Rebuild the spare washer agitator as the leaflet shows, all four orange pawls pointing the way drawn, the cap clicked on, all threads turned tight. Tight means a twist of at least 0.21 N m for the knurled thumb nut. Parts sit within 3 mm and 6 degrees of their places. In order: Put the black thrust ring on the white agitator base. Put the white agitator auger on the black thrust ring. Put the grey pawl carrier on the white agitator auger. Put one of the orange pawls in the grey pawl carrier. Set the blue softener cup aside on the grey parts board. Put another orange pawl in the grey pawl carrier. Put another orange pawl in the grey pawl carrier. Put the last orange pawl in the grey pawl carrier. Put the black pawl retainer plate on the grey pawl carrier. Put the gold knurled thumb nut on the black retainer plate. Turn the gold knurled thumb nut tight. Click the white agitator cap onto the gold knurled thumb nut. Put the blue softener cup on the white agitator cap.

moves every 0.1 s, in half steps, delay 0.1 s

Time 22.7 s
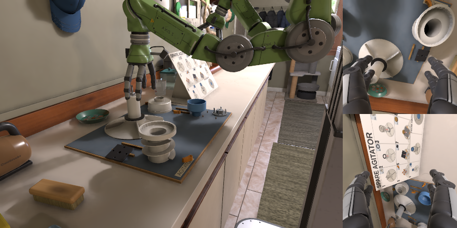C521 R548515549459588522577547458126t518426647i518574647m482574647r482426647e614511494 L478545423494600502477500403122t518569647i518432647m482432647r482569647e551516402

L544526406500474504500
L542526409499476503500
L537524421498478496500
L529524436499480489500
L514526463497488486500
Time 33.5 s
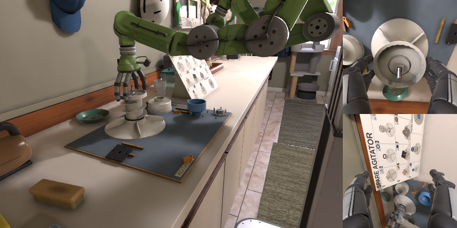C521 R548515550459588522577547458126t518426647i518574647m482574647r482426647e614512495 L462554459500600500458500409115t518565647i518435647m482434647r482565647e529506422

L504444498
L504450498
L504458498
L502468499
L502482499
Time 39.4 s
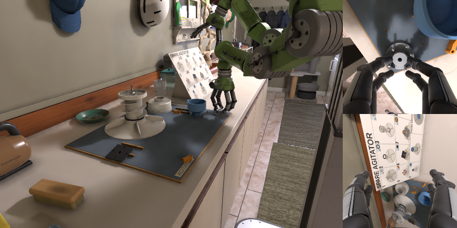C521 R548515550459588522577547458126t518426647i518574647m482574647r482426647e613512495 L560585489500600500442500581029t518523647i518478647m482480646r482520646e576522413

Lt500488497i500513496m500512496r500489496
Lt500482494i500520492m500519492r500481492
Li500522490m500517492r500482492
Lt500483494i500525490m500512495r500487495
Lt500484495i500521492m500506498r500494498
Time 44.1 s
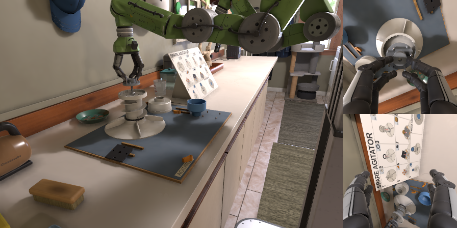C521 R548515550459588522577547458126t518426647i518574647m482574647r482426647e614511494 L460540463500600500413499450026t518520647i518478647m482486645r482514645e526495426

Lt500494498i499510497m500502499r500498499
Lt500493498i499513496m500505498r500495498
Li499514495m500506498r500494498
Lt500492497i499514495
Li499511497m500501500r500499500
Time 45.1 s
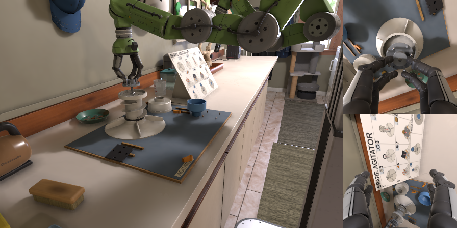C521 R548515550459588522577547458126t518426647i518574647m482574647r482426647e614511494 L460541463501600500416501445026t518520647i518479647m482488644r482512645e525496425

L504508498t500495498i499506498m500498500r500502500
L504508498t500496498i499505498m500497501r500503501
L502510499i499505499m500496501r500504501
L502510499t500495499i499508498m500499501r500501501
L502508499t500492498i499513496m500505498r500495498
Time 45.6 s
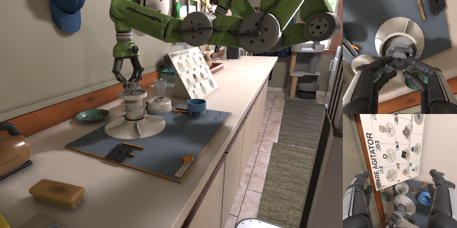C521 R548515550459588522577547458126t518426647i518574647m482574647r482426647e614511494 L460544463501600500417501445026t518520647i518478647m482485645r482516646e525498425

L504508498t500490497i499518494m500510497r500490497
L504508498i499514495m500507497r500493497
L504510498t500492497i499511496m500501499r500499499
L501510497t500494498i499509497m500496501r500504501
L501510497t500495498i499507498m500494502r500506502
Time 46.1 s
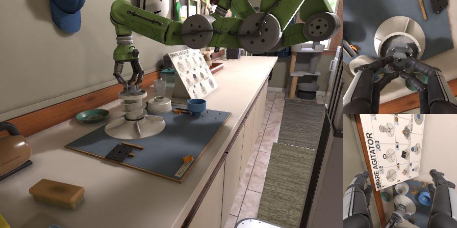C521 R548515550459588522577547458126t518426647i518574647m482574647r482426647e614511494 L460547463501600500417500445025t518520647i518479647m482491643r482509643e525500425

L502508499i499506498m500494502r500506502
L502508499i499507498m500497501r500503501
L504508498t501493498i499512497m500502500r500498500
L503508496t501490497i499516495m500507498r500493498
L503508496i499517494m500508497r500492497
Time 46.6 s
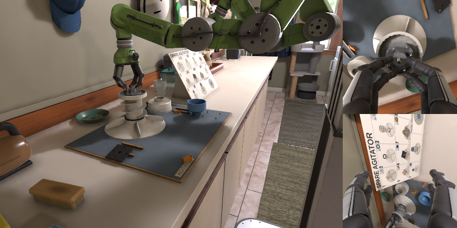C521 R548515550459588522577547458126t518426647i518574647m482574647r482426647e614511494 L460550463501600500417500445026t518520647i518479647m482487644r482513645e526502425

L501506497t500490497i499514495m500505498r500495498
Lt500493498i499511497m500499501r500501501
Lt500494498i499509498m500495502r500505502
Lt500495498i499507498m500493502r500506502
Lt500497499i500505499m500496501r500504501
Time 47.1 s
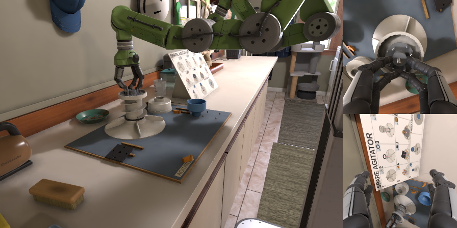C521 R548515550459588522577547458126t518426647i518574647m482574647r482426647e614511494 L460551463501600500417500445025t519519647i518478647m482490644r482511644e526502425

Lt500499500i500502500m500501500r500499500
Lt500501500i500501500m500504499r500497499
Lt500501500i500499500m500503499r500498499
Lt500502499i500499499m500500499r500500499
Lt500503500i500498500m500498500r500502500
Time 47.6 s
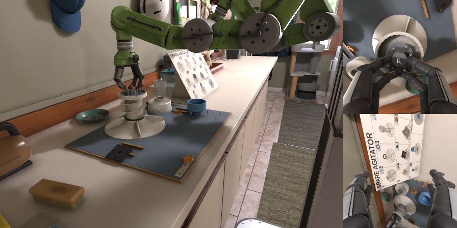C521 R548515550459588522577547458126t518426647i518574647m482574647r482426647e614511494 L460551463501600500417501445029t519521647i518476647m482490643r482511644e526502425

Lt500506500i500495500m500492501r500508501
Li500493500m500487502r500513502
Li500496499m500487502r500512502
Li500500499m500490502r500509502
L504494498i500502500
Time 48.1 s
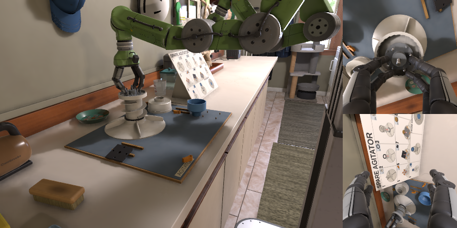C521 R548515550459588522577547458126t518426647i518574647m482574647r482426647e614511494 L460551463501600500417500445040t519527647i518471646m482476646r482524646e526502425

L504474498r500503501
L502452499
L502450499i500501500m500499500
L502460499
L504478498
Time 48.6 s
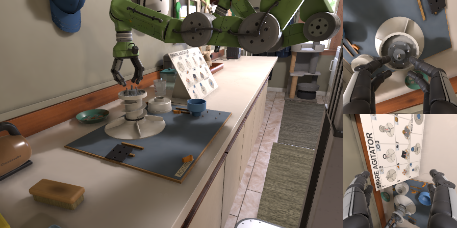C521 R548515550459588522577547458126t518426647i518574647m482574647r482426647e614511494 L460542463500600500417500445039t519527647i518473647m482473646r482526647e525497425

L504490498
hold
hold
hold
B497502500
B487509500
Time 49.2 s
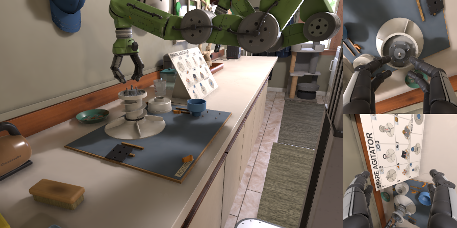C521 R548515550459588522577547458126t518426647i518574647m482574647r482426647e614511494 L460541463501600500417500445039t519527647i518473647m482473646r482527647e525496425

B473518500
B462525500
B458528500
B461527500
B470521500
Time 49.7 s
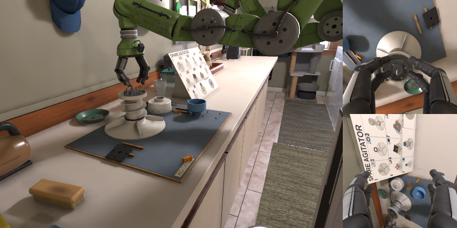C521 R558514531458588523577547458126t518426647i518574647m482574647r482426647e625511474 L470540444500600500417500445039t519527647i518473647m482473646r482527647e536496405

B484511500
hold
hold
hold
L503498496
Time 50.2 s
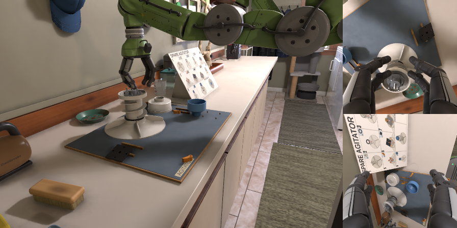C521 R560516527459588522578547457126t518426647i518574647m482574647r482426647e626511471 L472541440501600500417501445039t519527647i518473647m482473646r482527647e537496402

hold
hold
hold
hold
hold
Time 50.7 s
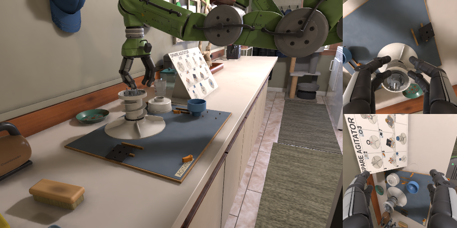C521 R561514524458588523577547458126t518426647i518574647m482574647r482426647e627511470 L473540437500600500417500445039t519527647i518473647m482473646r482527647e538496401

R498504508 L500504504500498500500t500499500i500501500r500499500
L514506483500482500500t500494500i500505500m500504500r500495500
L530514459500464500500
L544524438500452500500t500494500i500505500m500504500r500495500
L552532424500446500500i500505500m500504500r500496500
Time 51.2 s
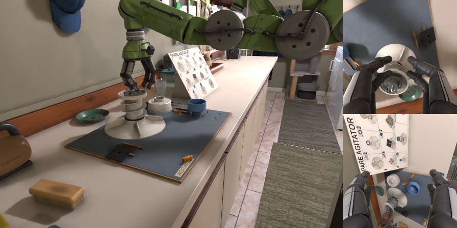C521 R560515526459588522577547458126t518426647i518574647m482574647r482426647e627511470 L476543434500600500428500431029t519522647i518477647m482476646r482523647e543502396

L554540419500440500500i500501500m500501500r500499500e554548453
L552544420499436498500t500495498i500507498m500507498r500493498e558542452
L551544422499432498500t500499500i500501500m500503500r500499500e559536454
L553546421497432499500i500501500e560538456
L555546420497432499500e563538457
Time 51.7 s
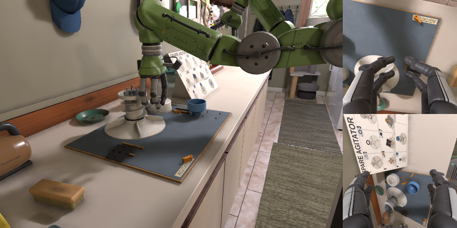C521 R560515525459588522577547458126t518426647i518574647m482574647r482426647e627511470 L490554413500600501478501402020t519517646i518482646m482482646r482518646e561515383

Re498500501 L556546422499432498500e560544460
L554548423499436498500
L550550428499440498500
L541548441499444498500
L529548457499452498500
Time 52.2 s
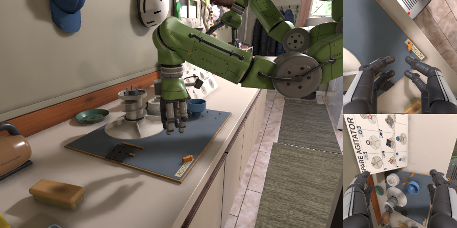C521 R561515525459588522577547458126t518426647i518574647m482574647r482426647e626511470 L504567393500600501536501407021t519518647i518481646m482481646r482519647e577527374

L516540475499468498500
L507530492499484498500
L502518499
L502508499500498500500
hold
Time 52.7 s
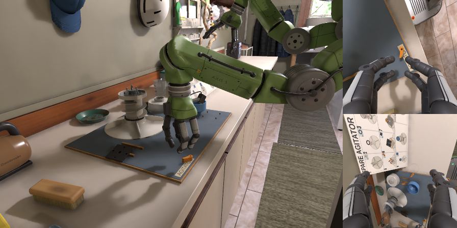C521 R560515525459588522577547458126t518426647i518574647m482574647r482426647e626511470 L506575389501600500555500416021t519518647i518481646m482481646r482519647e579531373

hold
hold
hold
L504504498499506503500
L507512496499510503500
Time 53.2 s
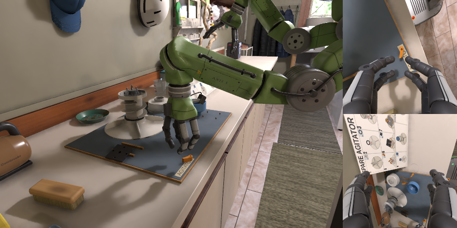C521 R560515525459588522577547458126t518426647i518574647m482574647r482426647e626511470 L507575388500600500555500416021t519518647i518481646m482481646r482519647e580532373

L507520496
L503526496
L501532497
L502534499
L502526499
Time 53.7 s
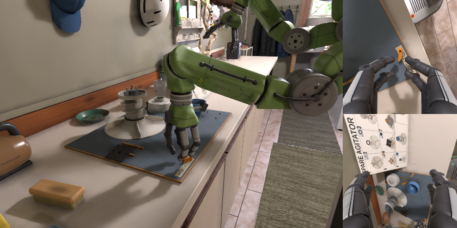C521 R560515525459588522577547458126t518426647i518574647m482574647r482426647e626511470 L507582388500600500551500414021t519518647i518481646m482481646r482519647e581535372

L502516499
L502510499
hold
L502502499
L502500499
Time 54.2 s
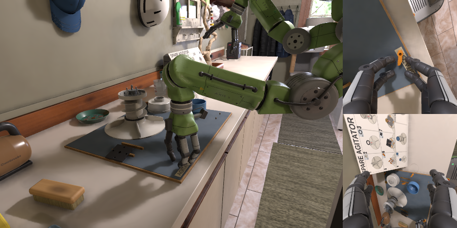C521 R560515525459588522577547458126t518426647i518574647m482574647r482426647e626511470 L507586388500600500551500414021t519518647i518481646m482481646r482519647e582536372

hold
hold
Lt500497500i500502500m500502500r500497500
Lt500495500i500504500m500504500r500495500
Lt500495500i500504500r500495500
Lt500495500i500504500m500504500r500495500
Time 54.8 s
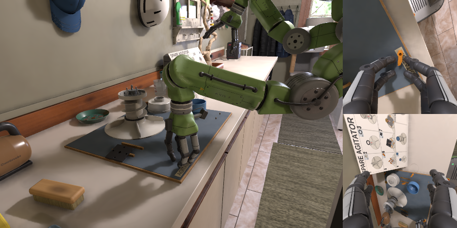C521 R560515525459588522577547458126t518426647i518574647m482574647r482426647e626511470 L507586388500600500551500414014t519514647i518484646m482484646r482515647e582536372

Lt500495500i500504500m500504500r500495500
Lt500495500i500504500m500504500r500495500
Lt500495500i500504500m500504500r500495500
Lt500499500i500499500m500504500r500495500
Lm500504500r500495500
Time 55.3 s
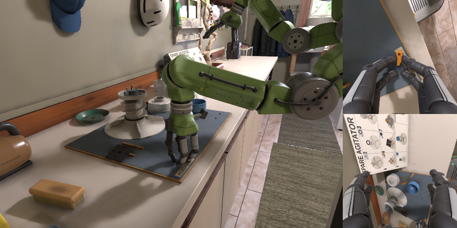C521 R560515525459588522577547458126t518426647i518574647m482574647r482426647e626511470 L507586388500600500551500414007t519509648i518487647m482490646r482508647e582536372

Lm500504500r500496500
Li500501500m500504500
Lt500497499i500502499m500501499r500498499
Lt500492496i500509496m500508496r500491495
Lt500488494i500516493m500515492r500483491
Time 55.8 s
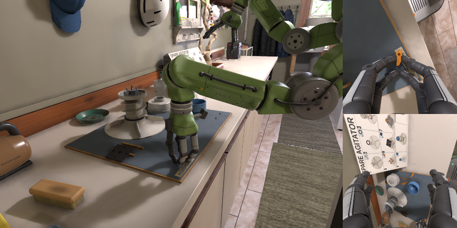C521 R560515525459588522577547458126t518426647i518574647m482574647r482426647e626511470 L507586388500600500551500414006t519508647i518487646m482492646r482505647e582536372

Lt500486493i500520491m500519490r500480489
hold
hold
L503474501r500482490
L501448511
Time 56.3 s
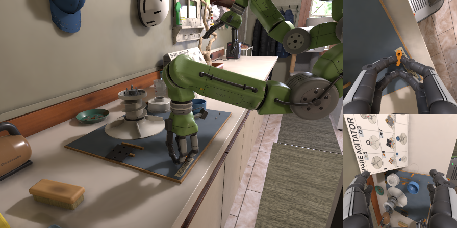C521 R560515525459588522577547458126t518426647i518574647m482574647r482426647e626511470 L507584388500600500551500414004t519507646i518488646m482493646r482504646e582535372

L495438541
L492442573
L489444593
L488448600
L489450601
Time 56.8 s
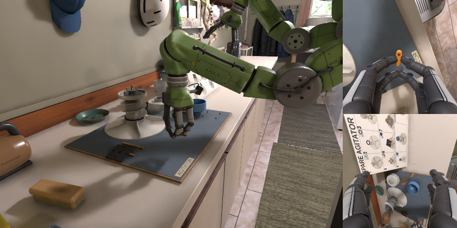C521 R560515525459588522577547458126t518426647i518574647m482574647r482426647e626511470 L504569407500600499551500414004t519507646i518488646m482493646r482504646e573529379

L489452601e455460547
L489452601
L489452601503498501500
L488454600
L486454601
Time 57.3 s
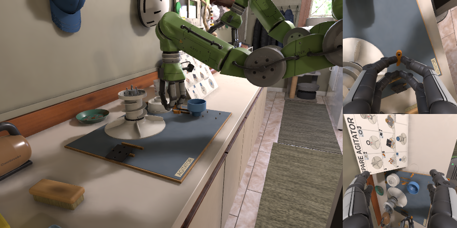C521 R561515525459588522577547458126t518426647i518574647m482574647r482426647e627511470 L501557435500600499552499415004t519507646i518488646m482493646r482504646e560518393

L487456602
L487456602
L488456600
L489456597
L488460588503498501500
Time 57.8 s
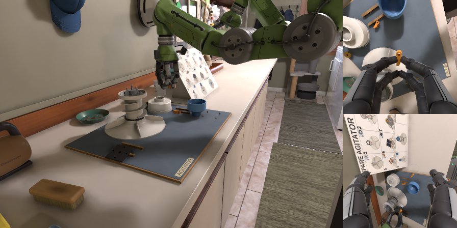C521 R560515525459588522577547458126t518426647i518574647m482574647r482426647e627511470 L497545463500600499552499415004t519507646i518488646m482493646r482504646e550506412

L492468573
L493476549
L495484532
L497490515
L499496503
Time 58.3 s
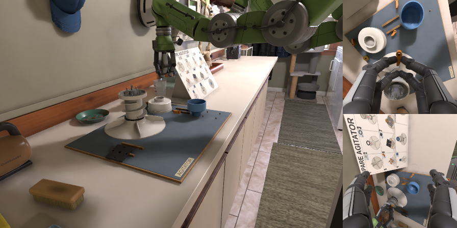C521 R561515526459588522577547458126t518426647i518574647m482574647r482426647e627511470 L495540477500600499553499415004t519507646i518488646m482493646r482504646e545498422

L499498498
hold
hold
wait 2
L502498495
L502498492
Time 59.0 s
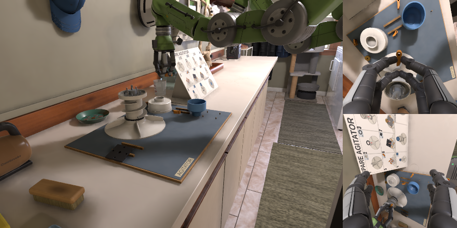C521 R560515526459588522577547458126t518426647i518574647m482574647r482426647e627511470 L495540477500600500553500415004t519507646i518488646m482493646r482504646e545499422

hold
hold
hold
B500501500
B504506500
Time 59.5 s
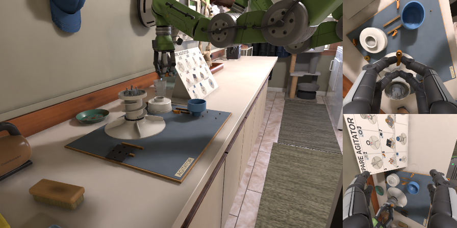C521 R560515525459588522577547458126t518426647i518574647m482574647r482426647e627511470 L495540477500600500553500415004t519507646i518488646m482493646r482504646e545499422

B513516500
B523527500
B530537500
B535544501
B538547501
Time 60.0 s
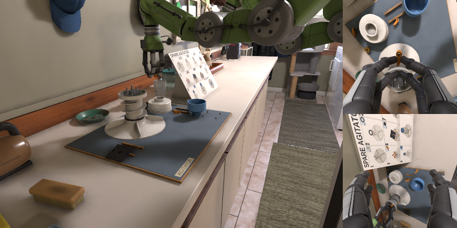C521 R543515518458588522577547458126t518426647i518574647m482574647r482426647e608511462 L477540469500600500553500415004t519507646i518488646m482493646r482504646e527499414

B538546500
B534541500
B528534500
B521525500
B512515500
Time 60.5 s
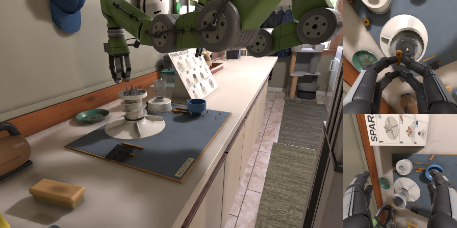C521 R516515507459588523578547458126t518426647i518574647m482574647r482426647e584511452 L451540458500600500553500415004t519507646i518488646m482493646r482504646e503499404

hold
hold
hold
hold
hold
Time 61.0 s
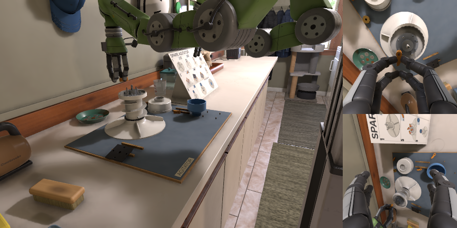C521 R517515507458588522577547458126t518426647i518574647m482574647r482426647e583511451 L452539458500600500553500415004t519507646i518488646m482493646r482504646e501499403

hold
hold
hold
hold
hold
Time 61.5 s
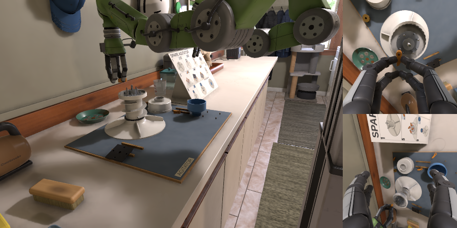C521 R516515507459588522578547458126t518426647i518574647m482574647r482426647e583511451 L450540458500600500553500415004t519507646i518488646m482493646r482504646e501499403

L504506498
L501516497
L501518497
L501514497
L503510496
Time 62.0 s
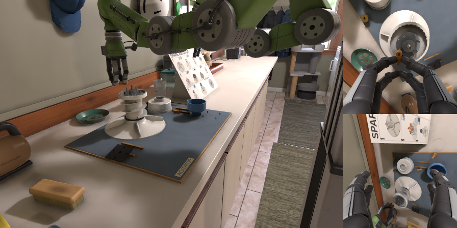C521 R516515507459588522577547458126t518426647i518574647m482574647r482426647e582511451 L451543458500600500553500415004t519507646i518488646m482493646r482504646e501501403

L505506497
L505504497
L503502496
hold
hold
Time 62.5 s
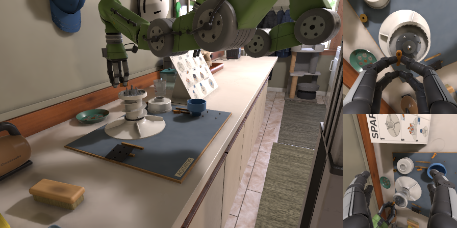C521 R516515507458588522577547458126t518426647i518574647m482574647r482426647e583511451 L451545458500600500553500415004t519507646i518488646m482493646r482504646e502502403

hold
hold
L503498496500498500500
L501502493500494500500
L500504491500492500500
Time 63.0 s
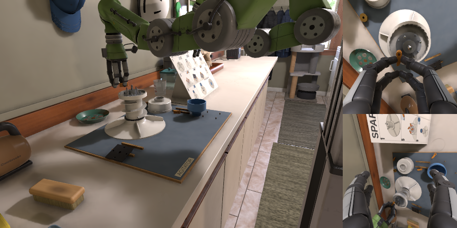C521 R516515507459588522577547458126t518426647i518574647m482574647r482426647e582511451 L451545458500600500555500416004t519507646i518488646m482493646r482504646e502502403

L500506491
L500508496
L501508497
L501508497
L503508496
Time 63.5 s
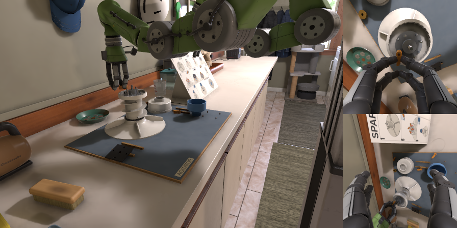C521 R516515507459588522577547458126t518426647i518574647m482574647r482426647e582511451 L451547457500600500557500418004t519507646i518488646m482493646r482504646e502504402

L503508496
L501508497
L501508497
hold
hold
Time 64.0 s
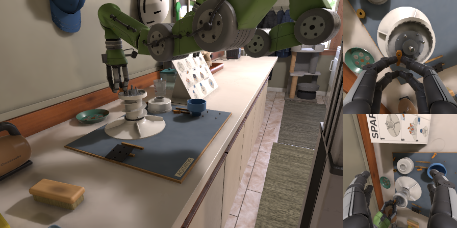C521 R516515507459588522577547458126t518426647i518574647m482574647r482426647e583511451 L451550457500600500556500417003t519507646i518488646m482493646r482504646e502505402

hold
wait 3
L501498497
hold
hold
Lt500494497i500510496m500509496r500491495
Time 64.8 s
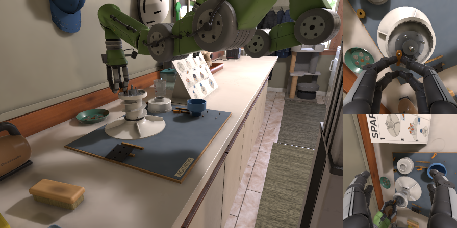C521 R516515507459588522577547458126t518426647i518574647m482574647r482426647e583511451 L451550457500600500557500417003t519507646i518488646m482493646r482504646e502505402

Lt500499500i500501500m500501500r500499500
Lt500501500i500499500m500499500r500501500
Lt500501500i500498500m500498500r500501500
Lt500502499i500498499m500498499r500502499
Lt500502500i500498500m500498500r500502500
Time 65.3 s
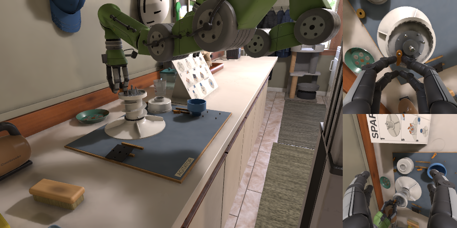C521 R516515507459588522577547458126t518426647i518574647m482574647r482426647e582511451 L450550457500600500557500418008t519510646i518486646m482491646r482506646e502505402

Lt500506500i500494500m500494500r500509500
Li500495501m500494501r500509501
Li500498500
Lt500502500i500501500r500504500
Li500503500m500498500r500502500
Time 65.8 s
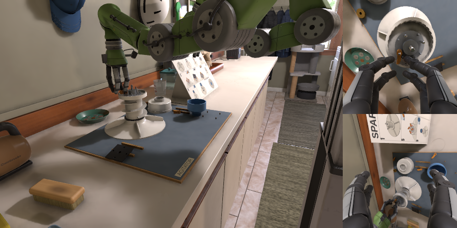C521 R516515507459588522577547458126t518426647i518574647m482574647r482426647e583511451 L450550457500600500557500418018t519516646i518482646m482484646r482516646e502505402

hold
Lm500499500
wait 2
L502500495
L500500491
L500500491
hold
